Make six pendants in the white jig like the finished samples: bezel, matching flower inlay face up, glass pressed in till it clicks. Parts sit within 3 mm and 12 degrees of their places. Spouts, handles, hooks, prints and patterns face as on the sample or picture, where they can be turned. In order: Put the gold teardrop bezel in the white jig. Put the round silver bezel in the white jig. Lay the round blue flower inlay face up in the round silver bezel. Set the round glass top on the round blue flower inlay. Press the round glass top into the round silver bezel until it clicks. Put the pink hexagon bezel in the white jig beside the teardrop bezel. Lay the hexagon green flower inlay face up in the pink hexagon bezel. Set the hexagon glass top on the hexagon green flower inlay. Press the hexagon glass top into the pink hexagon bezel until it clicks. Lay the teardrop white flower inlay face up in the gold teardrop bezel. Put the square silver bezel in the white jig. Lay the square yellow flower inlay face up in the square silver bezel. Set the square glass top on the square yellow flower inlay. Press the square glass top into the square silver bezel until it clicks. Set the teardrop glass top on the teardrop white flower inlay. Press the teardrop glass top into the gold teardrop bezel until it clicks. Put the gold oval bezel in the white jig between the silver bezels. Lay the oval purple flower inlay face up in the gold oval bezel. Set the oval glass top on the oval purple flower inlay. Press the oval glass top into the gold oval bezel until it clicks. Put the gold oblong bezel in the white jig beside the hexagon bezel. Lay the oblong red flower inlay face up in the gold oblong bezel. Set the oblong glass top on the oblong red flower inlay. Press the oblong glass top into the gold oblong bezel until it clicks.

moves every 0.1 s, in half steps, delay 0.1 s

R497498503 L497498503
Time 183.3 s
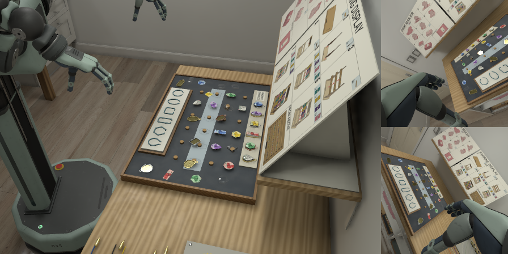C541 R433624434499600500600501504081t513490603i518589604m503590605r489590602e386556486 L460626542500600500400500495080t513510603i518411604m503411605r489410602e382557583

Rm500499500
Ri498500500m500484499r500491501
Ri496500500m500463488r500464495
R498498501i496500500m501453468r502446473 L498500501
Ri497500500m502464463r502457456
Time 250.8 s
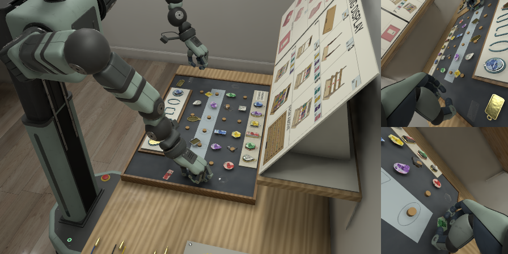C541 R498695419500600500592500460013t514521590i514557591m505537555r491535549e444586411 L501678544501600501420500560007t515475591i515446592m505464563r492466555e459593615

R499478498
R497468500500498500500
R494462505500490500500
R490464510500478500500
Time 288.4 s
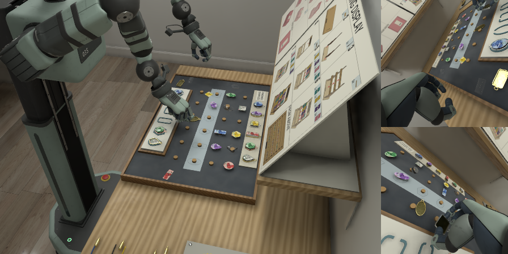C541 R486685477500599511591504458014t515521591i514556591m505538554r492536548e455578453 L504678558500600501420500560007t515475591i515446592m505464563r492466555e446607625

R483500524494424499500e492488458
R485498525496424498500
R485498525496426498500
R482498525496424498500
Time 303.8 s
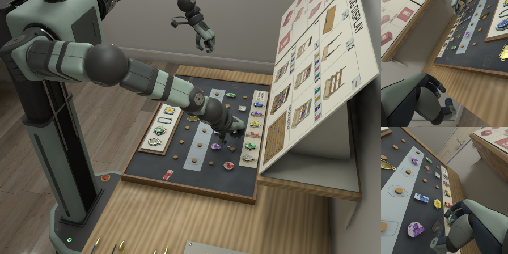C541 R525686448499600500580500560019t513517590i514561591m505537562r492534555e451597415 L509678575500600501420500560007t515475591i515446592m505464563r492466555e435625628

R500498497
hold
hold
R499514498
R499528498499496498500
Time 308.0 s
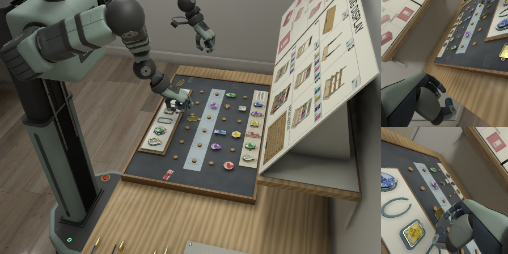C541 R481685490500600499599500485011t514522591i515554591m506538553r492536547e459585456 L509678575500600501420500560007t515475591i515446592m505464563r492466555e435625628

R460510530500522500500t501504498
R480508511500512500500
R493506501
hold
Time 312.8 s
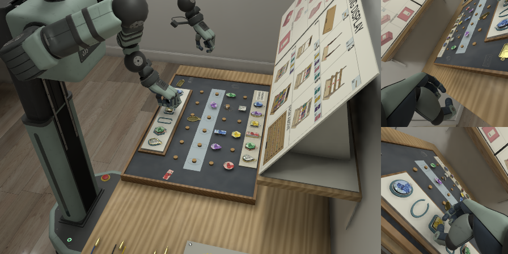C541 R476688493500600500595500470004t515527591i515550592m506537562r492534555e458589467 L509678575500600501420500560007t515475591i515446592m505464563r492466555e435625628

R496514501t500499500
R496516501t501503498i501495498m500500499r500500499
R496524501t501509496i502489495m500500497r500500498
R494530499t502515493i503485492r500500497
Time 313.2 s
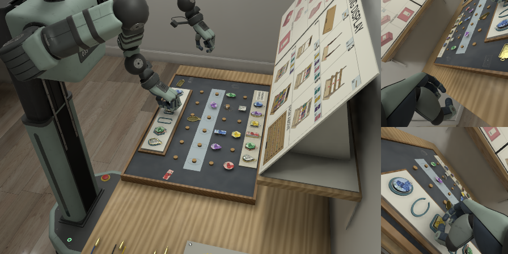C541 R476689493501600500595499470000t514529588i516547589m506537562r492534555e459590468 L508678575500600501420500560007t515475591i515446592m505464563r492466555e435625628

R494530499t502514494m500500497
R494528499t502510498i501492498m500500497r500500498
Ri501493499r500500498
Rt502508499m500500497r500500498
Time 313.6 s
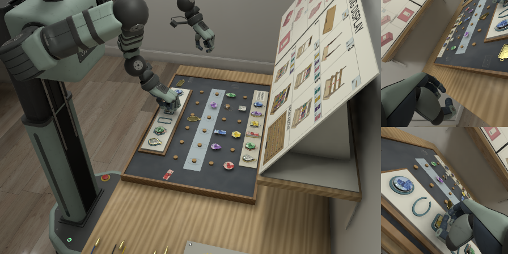C541 R476690493502600500595498470000t515533585i517543586m506537558r492534552e459591468 L508678575500600501420500560007t515475591i515446592m505464563r492466555e435624628

Ri501494499r500500498
Rt502507500i501494500m500500497r500500498
R494520499i501495500r500500498
R494508499t502506500r500501498
R494490499t501504501i500497501r500500499
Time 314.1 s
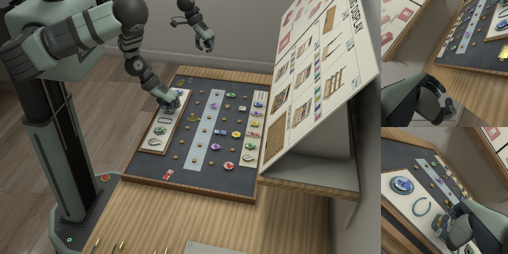C541 R476690493501600500595499470000t515534586i518543586m506537554r492534549e459590468 L508678575500600501420500560007t515475591i515446592m505464563r492466555e435625628

R494466499t500498502i497503502m500500504r500500503
R496456498t500493503i497509503m500499506r500499505
R493462498t500491503i498511503m500499506r500499505
R494480499m499500505r500500505
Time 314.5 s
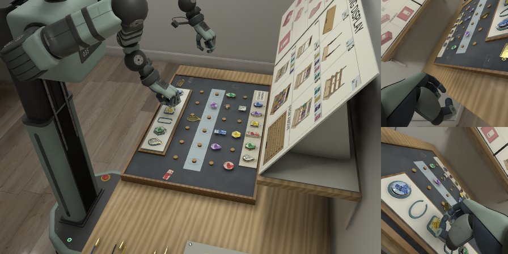C541 R476684493500600500595500470000t515530589i516548590m506536558r492533552e457584466 L509678575500600501420500560007t515475591i515446592m505464563r492466555e435625628

Ri499504501
Rm500501502
hold
R497500497
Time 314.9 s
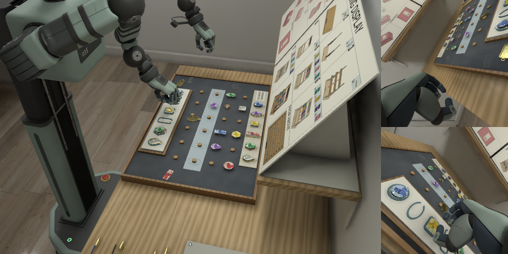C541 R476682494500600500595500470007t515525591i515554591m505536562r492534556e457584466 L509678575500600501420500560007t515475591i515446592m505464563r492466555e435625628

R494496487500498500500e503502485 L499498496500506500500
R495490471500496500500 L504500489500516500500
R492488437500492500500 L514502473500532500500t500504500i500496500
R489490401500486500500 L523506461501550502500t499507500i499493500
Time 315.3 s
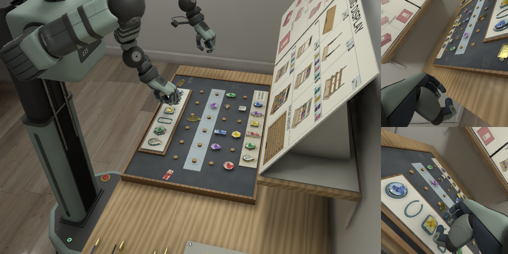C541 R475681490500600500596500472008t515525591i515554591m505536562r492534556e457582459 L510678573500600500425500566007t515475591i515446592m505464563r492466555e439619627

R485494376500482500500e486488362 L528506452503564500500t499507500
R482494370500482500500e470500329 L531506449502568499500
R482496376500482500500e443502322 L528506449500566500500
R483496390500484500500e419494339 L523506456500558500500
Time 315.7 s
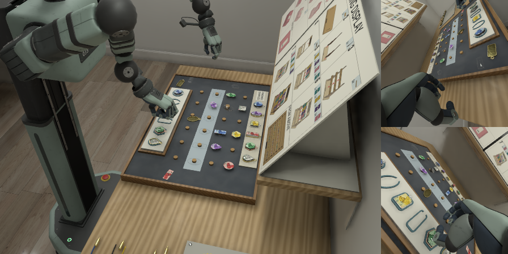C541 R473680465499600500599500484008t515525591i515554591m505536562r492534556e450581426 L516680564500600502461498592018t514482591i514439592m505464563r492466555e458597617

R486494400499486498500e396506343 L521504460500554500500
R487494405499486498500e369536338 L521504462500552500500
R486496400500486500500 L521504462500552500500
R487496392500486500500 L523506458500554500500
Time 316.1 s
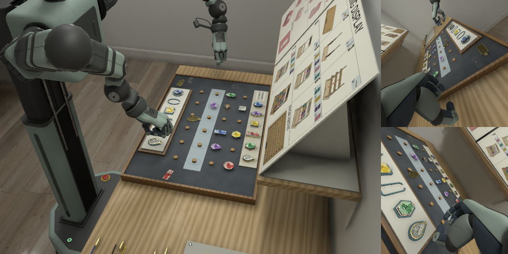C541 R470679444500600499600500494008t515525591i515554591m505536562r492534556e424586394 L521681556500600502500498600018t514482591i514439592m505464563r492466555e472593602

R487494385499484498500 L524506457500558500500
R484494379497482500500 L528506455502562499500
R483496375497480500500 L529508453502566499500
R483496377498480501500 L529510450502570499500
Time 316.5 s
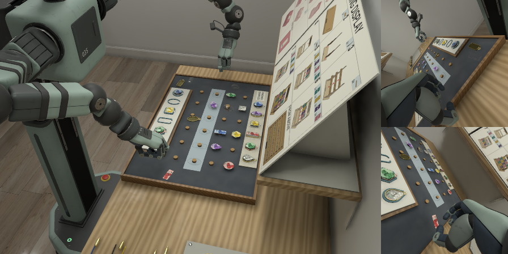C541 R467679420500600499600500506008t515525591i515554591m505536562r492534556e388603380 L527682547502600503541497591018t514482591i514439592m505464563r492466555e484595582

R485498402500486500500 L529512450500570500500
R488498435500490500500 L531516452502568499500
R494498467 L524516463502554499500
L515512477500536500500
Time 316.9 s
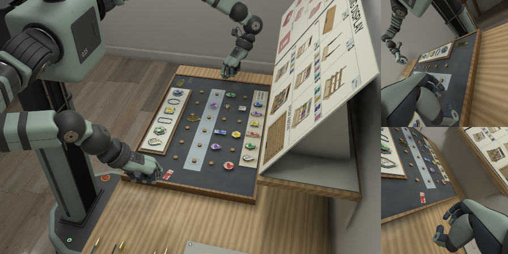C541 R465679402500600500599500516008t515525591i515554591m505536562r492534556e376616381 L534686536503600503580496560018t514482591i514439592m505464563r492466555e490606559

L505504493500516500500
L498500501
hold
hold
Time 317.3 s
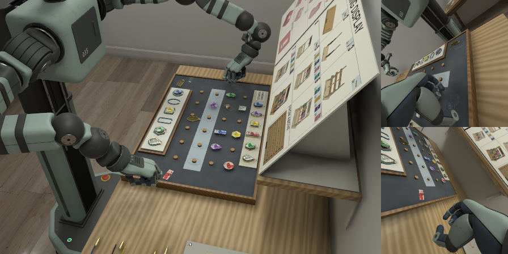C541 R465679402500600500599500516008t515525591i515554591m505536562r492534556e376616381 L535687534503600502586496551018t514482591i514439592m505464563r492466555e491609556

hold
hold
R498498504 L498500504
L499500506
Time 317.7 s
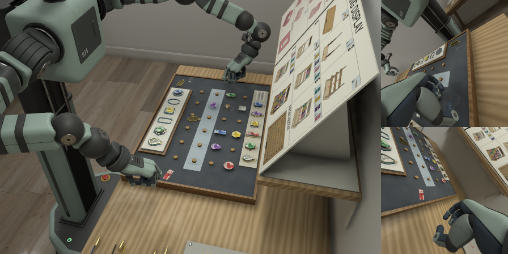C541 R465679402500600500599500516008t515525591i515554591m505536562r492534556e376615381 L535687534503600502586496551018t514482591i514439592m505464563r492466555e491609556

R498498504
hold
hold
L497514503499498498500
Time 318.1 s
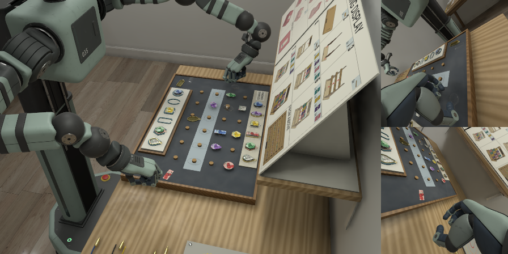C541 R465679402500600500599500516008t515525591i515554591m505536562r492534556e376615381 L536687534503600502586496551018t514482591i514439592m505464563r492466555e491610556

L497528503499496498500
L497532503499496498500
L497528503
L497518503
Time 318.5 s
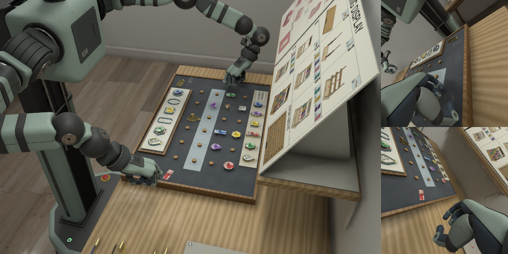C541 R465679402500600500599500516008t515525591i515554591m505536562r492534556e376615381 L536693534504600502584496553018t514482591i514439592m505464563r492466555e491614556

L497510503
hold
L497504503
hold
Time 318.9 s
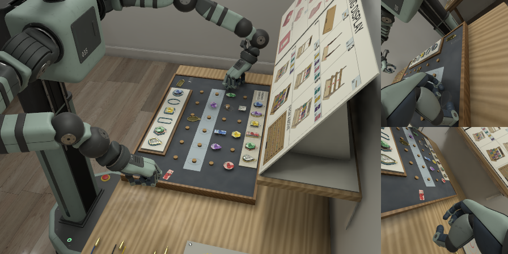C541 R465679402500600500599500516008t515525591i515554591m505536562r492534556e376615381 L536694534504600502585496553018t514482591i514440591m505464563r492466555e491616556

L498502501500498500500t500498500i500501501
Lt501495500i501504501
hold
Li500505501
Lt500498500i500505500
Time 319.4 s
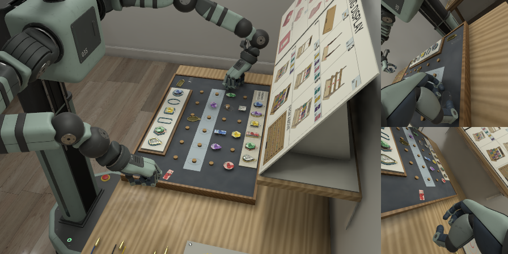C541 R465679402500600500599500516008t515525591i515554591m505536562r492534556e376615381 L535694534504600502584496554013t514478591i515442591m505464563r492466555e491616556

Lt500498500i500505500
Lt499502500i500501500
Lt500499499i501503499m500500498r500500499
Lm500500497r500500497
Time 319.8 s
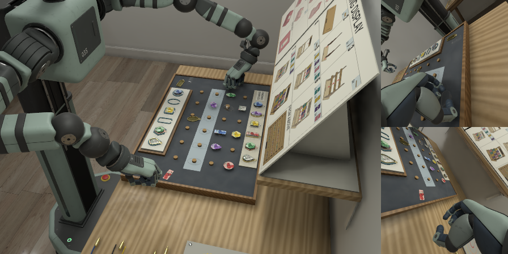C541 R465679402500600500599500516008t515525591i515554591m505536562r492534556e376615381 L536694534504600502584496554012t514478591i514444591m505464563r492466555e491616556

Lt501496499i501504499
Lm500500497
Lm500500497r500500498
Li500504499r500500498
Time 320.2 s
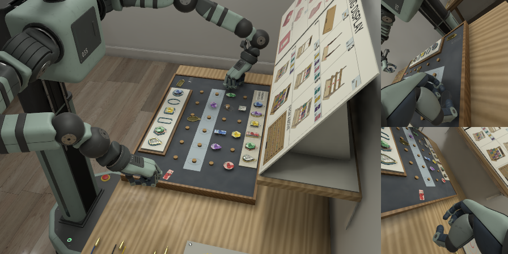C541 R465679402500600500599500516008t515525591i515554591m505536562r492534556e376615381 L536694534504600502584496554011t514478590i515445591m505464559r492466552e491616556

Lt500496499m500500497r500500498
L497500505r500499498
L498498504
L498498504i501505499m500499498r500499498
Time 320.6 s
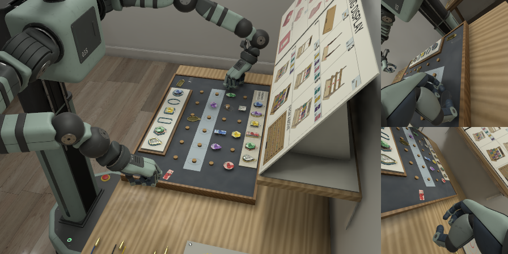C541 R465679402500600500599500516008t515525591i515554591m505536562r492534556e376615381 L536694534504600502584496554011t514478591i514445591m505464556r492466550e491616556

L497496503
hold
L497496503
Lm500500499r500499499
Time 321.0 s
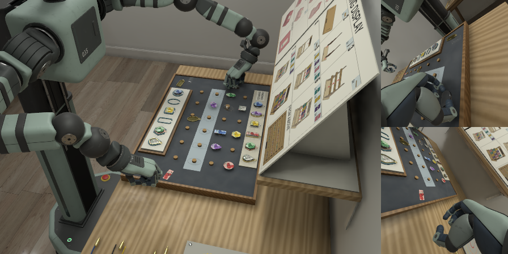C541 R465679402500600500599500516008t515525591i515554591m505536562r492534556e376615381 L536694534504600502584496554011t514478591i515445592m505463554r492465548e491615556

L497494503
L497482503
L494470499
L484466490
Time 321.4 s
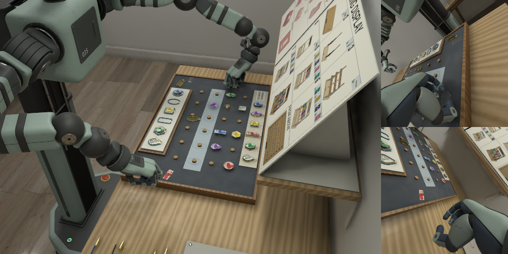C541 R465679402500600500599500516008t515525591i515554591m505536562r492534556e376615381 L536691534504600502584496554011t514478591i515445592m506463553r492464547e491612557

L471466474500498500500
L447474448498492501500
L426482421498490501500
L410490405500488500500
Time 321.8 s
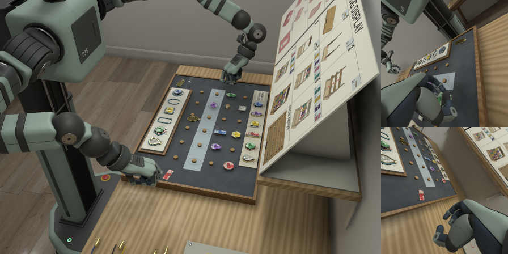C541 R465679402500600500599500516008t515525591i515554591m505536562r492534556e376615381 L528686526503600502582496557011t514478591i515445592m506463553r492464547e489599558

L407494401500488500500e492464496
L405498402500488500500e495480497
L408498402498488501500e497490490
L408498402498488501500e499498480
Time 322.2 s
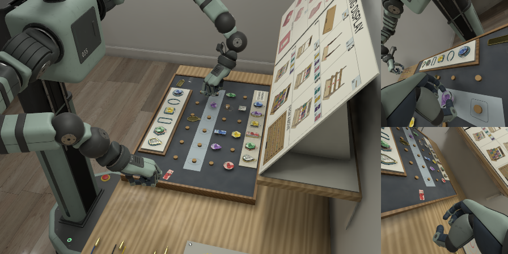C541 R465679402500600500599500516008t515525591i515554591m505536562r492534556e376615381 L509685505504600503577495564011t514478591i515445592m506463553r492464547e488592557

L407498401498488501500
L405498402500488500500
L408498402500488500500
L408498402498488501500
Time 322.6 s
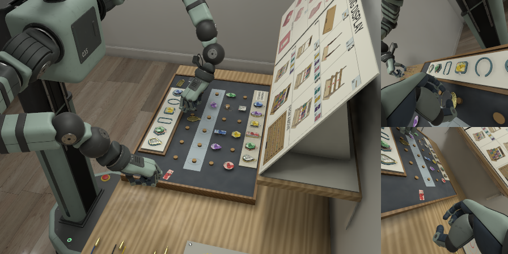C541 R465679402500600500599500516008t515525591i515554591m505536562r492534556e376615381 L490685484503600503571495570011t514478591i515445592m506463553r492464547e487592549

L409500404498488501500
L410502405498488501500e491524432
L415506411500490500500
L434508435500492500500
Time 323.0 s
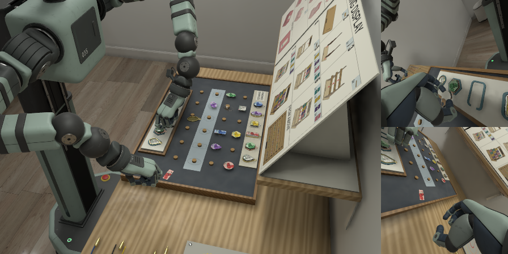C541 R465679402500600500599500516008t515525591i515554591m505536562r492534556e377615381 L472685464502600503565496576011t514478591i515445592m506463553r492464547e485596535

L459506462499494498500
L482502484
hold
L500498503498500501500
